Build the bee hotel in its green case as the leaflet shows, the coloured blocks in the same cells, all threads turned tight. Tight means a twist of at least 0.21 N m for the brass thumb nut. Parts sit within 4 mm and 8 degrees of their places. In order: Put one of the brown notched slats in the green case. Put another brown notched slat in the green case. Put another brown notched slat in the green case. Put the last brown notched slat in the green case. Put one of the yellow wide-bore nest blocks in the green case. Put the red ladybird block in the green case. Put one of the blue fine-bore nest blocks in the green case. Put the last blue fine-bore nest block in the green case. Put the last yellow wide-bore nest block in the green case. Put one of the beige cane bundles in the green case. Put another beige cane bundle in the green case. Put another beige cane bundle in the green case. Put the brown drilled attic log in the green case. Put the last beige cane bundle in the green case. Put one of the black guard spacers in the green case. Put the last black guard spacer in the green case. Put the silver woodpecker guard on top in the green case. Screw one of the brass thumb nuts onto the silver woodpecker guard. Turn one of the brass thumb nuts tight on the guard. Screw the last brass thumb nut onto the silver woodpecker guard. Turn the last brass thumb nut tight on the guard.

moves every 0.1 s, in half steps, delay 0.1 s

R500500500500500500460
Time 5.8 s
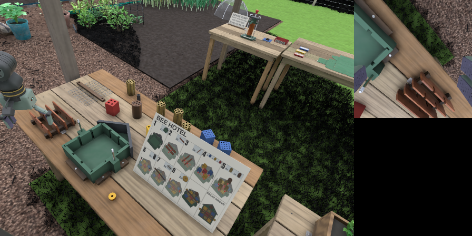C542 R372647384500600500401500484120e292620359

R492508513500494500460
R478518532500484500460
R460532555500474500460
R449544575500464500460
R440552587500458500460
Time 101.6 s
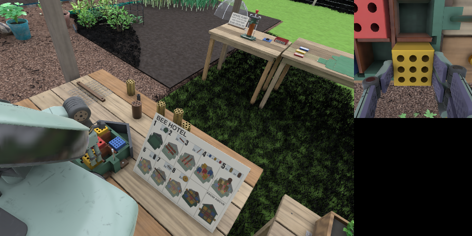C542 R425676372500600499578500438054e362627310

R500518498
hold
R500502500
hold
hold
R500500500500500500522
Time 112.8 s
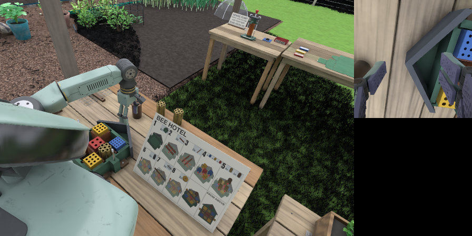C542 R460665431500600498457498410076e397617373

R605502582504484500500
R608504574504484500500
R618504565502484500500
R626506559502484500500
R629508551502484500500
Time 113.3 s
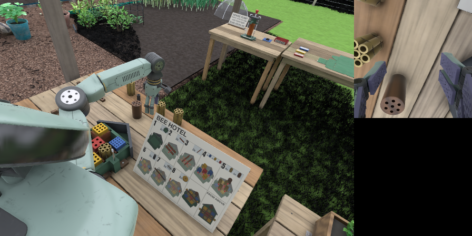C542 R484665448500600499469499405076e420618387

R620510539504484500500
R606512528504488500500
R581516517502490500500
R551514511502494500500
hold
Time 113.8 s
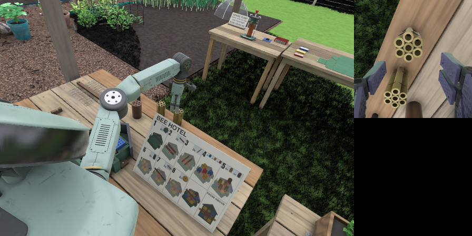C542 R513668457499600499481499402076e452621393

R504502502
hold
hold
hold
R500524500
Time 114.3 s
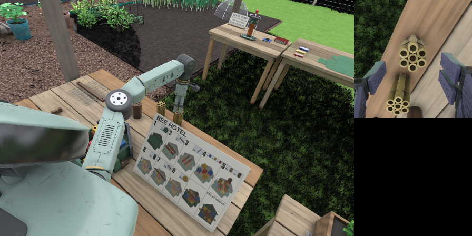C542 R515669458499600500482500402076e454622393

R502546500500502500500
R502556500
R500542500
R498522500
hold
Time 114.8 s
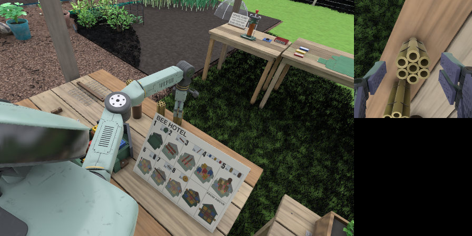C542 R516678458499600500481500402076e452626394

hold
hold
R500500500500500500467
hold
hold
hold
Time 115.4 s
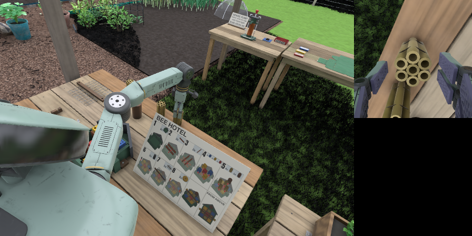C542 R516679458499600500481500402064e452627394

hold
hold
hold
hold
R500482500
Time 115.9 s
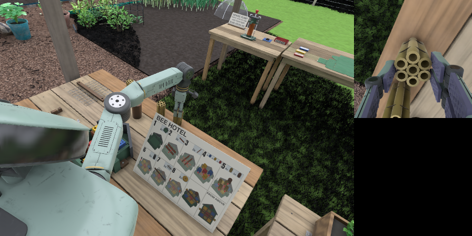C542 R516679458499600500481500402049e452627394

R498452498500500498500
R483418487500498498500
R462396472500494500500
R437396454500490500500
R414412437498486500500
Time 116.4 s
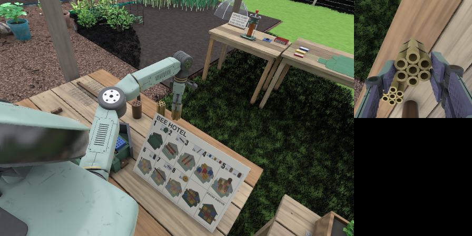C542 R511661454500600501484501401049e449619392

R396432426498484500500
R389450418498482500500
R383462413498482500500
R381474413496482500500
R381484413496480500500
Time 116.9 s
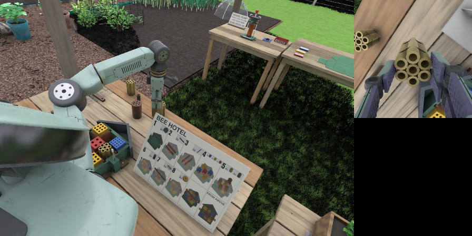C542 R481646432501600501500501400049e411606377

R379488411496480500500e384512425
R379490411496480500500e389522420
R379494413496480500500
R379496411498482502500
R379496411498482502500
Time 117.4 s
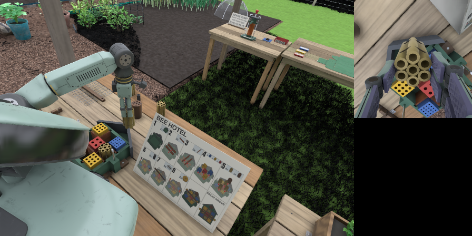C542 R453644412501600501516501401049e388608359

R379498411498480500500e425512372
R379502411498480500500e434514364
R385512414498482500500e444526369
R393524422498484500500e457530376
R414538439498486500500e470530394
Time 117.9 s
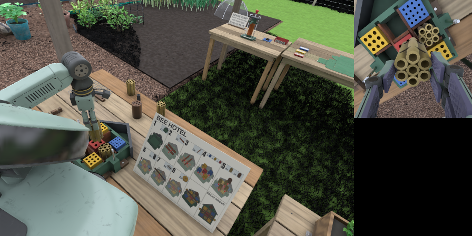C542 R423645389500600501531501405049e369613327

R448544461498492500500e486518429
R473540482498496500500e496506456
R492518494
hold
R500500500
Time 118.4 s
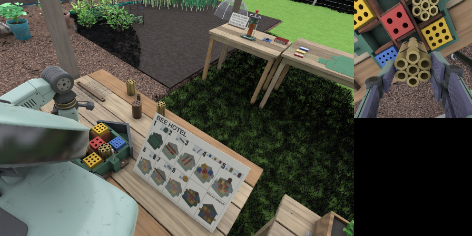C542 R413653382500600500536500407049e365617310

hold
R500504500
R498508502500498502500
R498516502
R498522502
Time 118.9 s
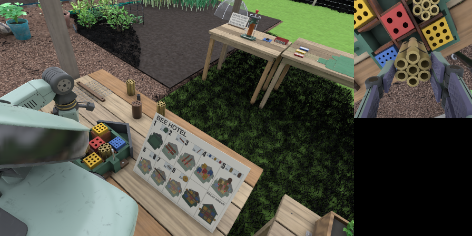C542 R413655382499600500537500407049e365617310

R500530500
R500542498
R500550500
R500554500
R500552500
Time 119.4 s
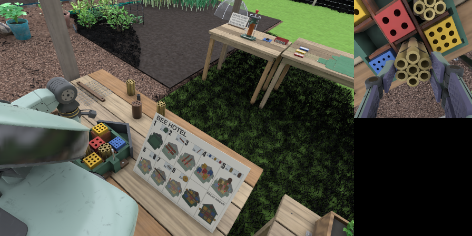C542 R412664382499600500537500407049e363621309

R500554500
R498544500
R500530500
R500514500
R500506498
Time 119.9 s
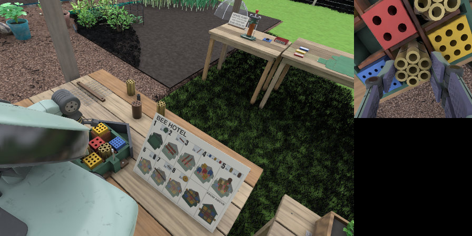C542 R412676382499600500537500407049e362627309

hold
hold
hold
R500502500500500500527
hold
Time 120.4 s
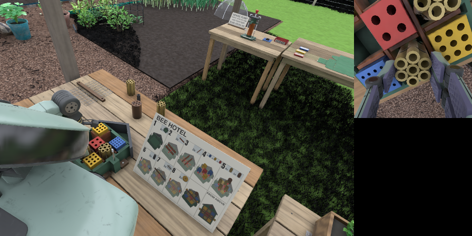C542 R412676382499600500537500407049e362628309

R500500500
hold
hold
hold
R500484500
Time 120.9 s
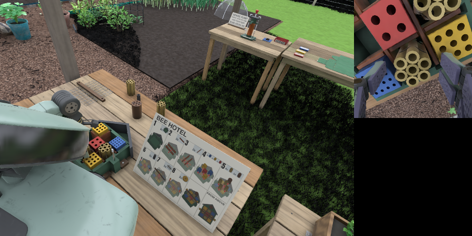C542 R412676382500600500537500407076e362628309

R500456502
R517444523500498500500
R549456559500492500500
R577478588498490500500
R590490601500488500500
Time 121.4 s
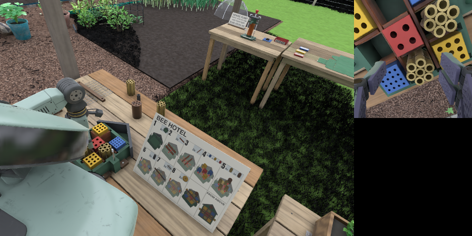C542 R419666390500600500540500409076e364621316

R594496605502488500500
R592498605502488500500
R592500607502488500500
R592500607502488500500
R594502607502488500500
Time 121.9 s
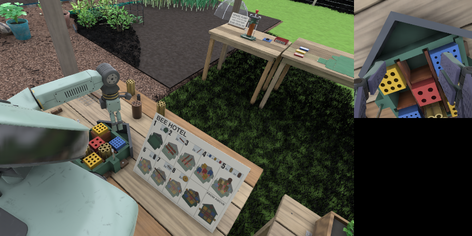C542 R445665420499600499551500414076e382613356

R594502607502488500500
R592502607502488500500
R592502607504486500500
R594506609504486500500
R592508607502488500500
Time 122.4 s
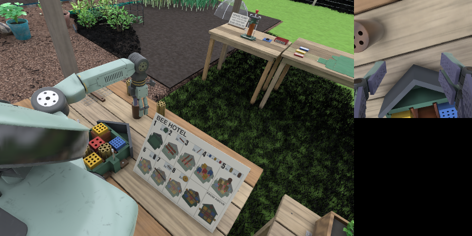C542 R467665444499600499559500420076e403614376

R588508603502488500500
R584510597504490500500
R569512582504492500500
R552516561504494500500
R528514538
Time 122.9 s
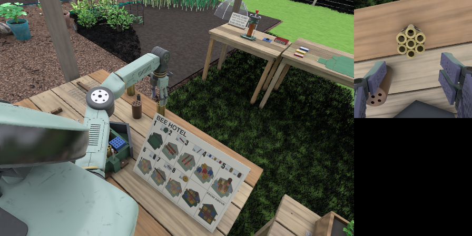C542 R488667468500600499566499425076e438620392

R511508517502498500500
hold
hold
hold
R500524498
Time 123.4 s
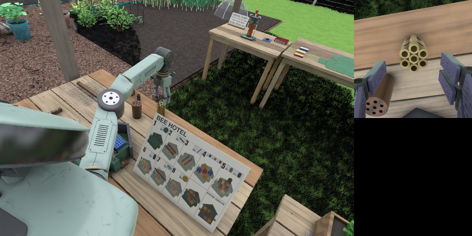C542 R490668471500600500567500426076e447622393

R502546498502498500500
R500554498
R500544500
R500524500
hold
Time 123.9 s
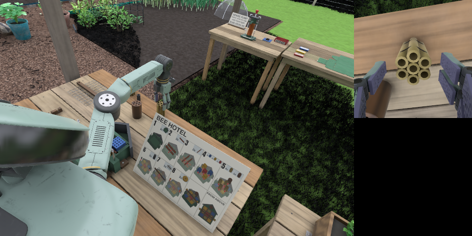C542 R490678471500600501568501427076e443626394

hold
hold
R500500500500500500467
hold
hold
hold
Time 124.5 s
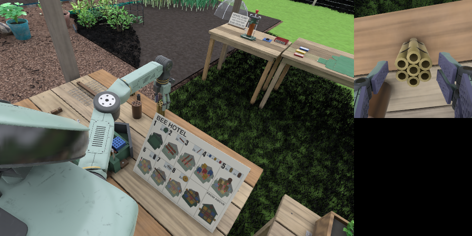C542 R490679471500600501568501427067e442627394

hold
hold
hold
hold
R500496500
R500472498
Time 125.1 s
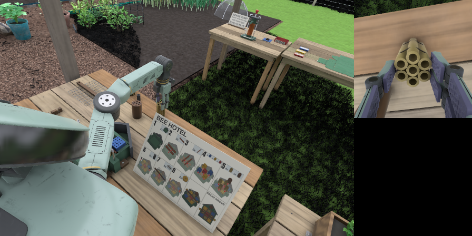C542 R490679471500600501568500427049e442626394

R496442496498502500500
R483410485
R466396472500504502500
R441402451500508502500
R422422434498510500500
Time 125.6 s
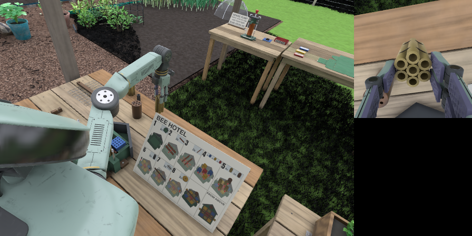C542 R485660467499600501566501425049e437615390

R405444423498512500500
R397460418498514500500
R393476414498514500500
R393488412496514498500
R395496412496514498500
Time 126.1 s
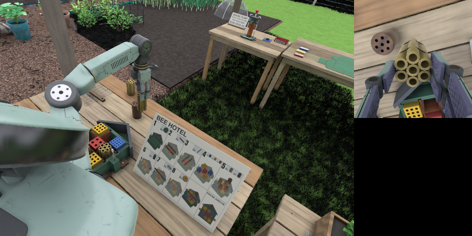C542 R461648446499600501557501418049e405607374

R395500414498514500500
R393504412498514500500e401518416
R395506412498514500500e407534417
R395508414496514500500e419526408
R393510414496514500500e430514396
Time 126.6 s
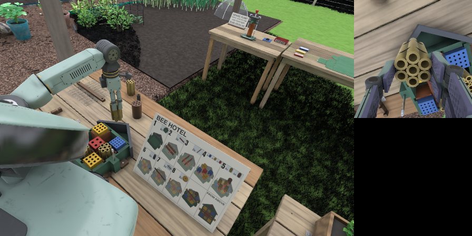C542 R434649424500600501547501411049e380611351

R401510418498514500500
R414512429498512500500
R433514446498508500500
R454514465498506500500
R475510481
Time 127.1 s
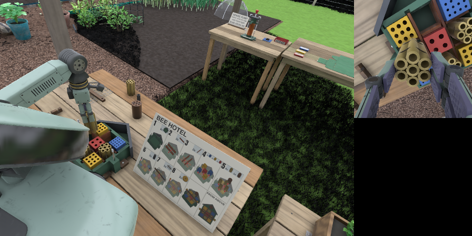C542 R413651407500600500538500408049e369615332

hold
hold
R502500500
R500502500
R500510500502500498500
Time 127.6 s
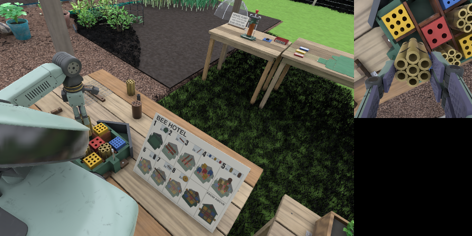C542 R410652405499600500537500407049e368617329

R500518500
R500524500
R500528500
R498538500
R498546500
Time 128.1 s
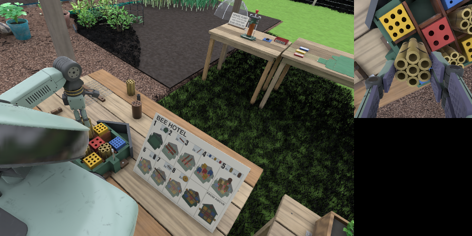C542 R410657405500600500537500407049e367619329

R500552500
R500554500
R500554500
R500550500
R500538500
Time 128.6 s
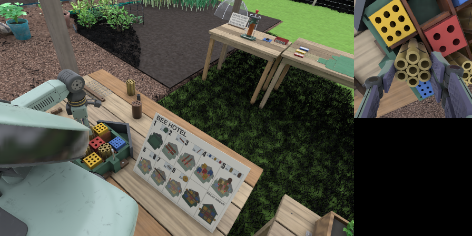C542 R410670405500600500537500407049e365626328

R500522500
R500508500
hold
hold
R500502500500500500531
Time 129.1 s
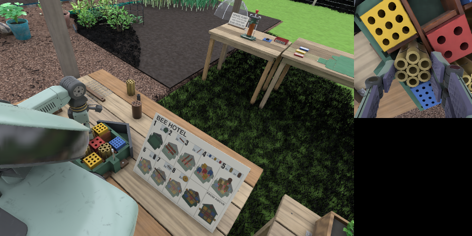C542 R410676405500600501537500407049e364629328

hold
hold
hold
hold
hold
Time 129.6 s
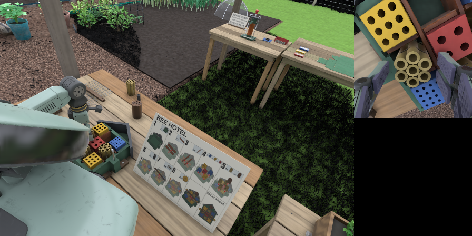C542 R410676405500600501537500407073e364629328

hold
hold
R500482500
R502452502
R520442527
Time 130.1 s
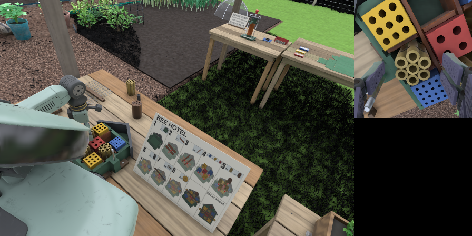C542 R410672405500600501537500407080e364627328

R550454567
R574476602
R585490617
R587498621
R587500619
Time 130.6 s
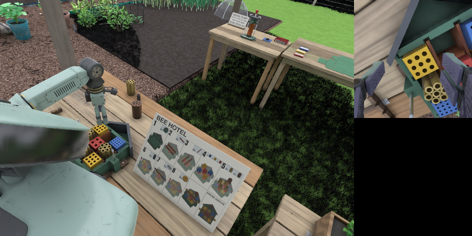C542 R425665426500600500537500407080e374621348

R589502621
R589504623
R585506615
R578510608
R567514592
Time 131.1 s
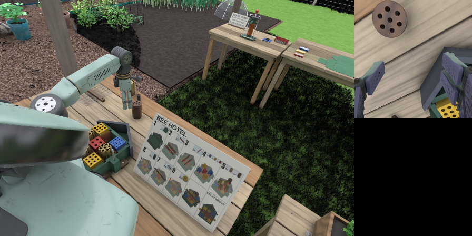C542 R450666458501600499537499407080e406622381

R546518567502500502500
R526514541
hold
R500502506
hold
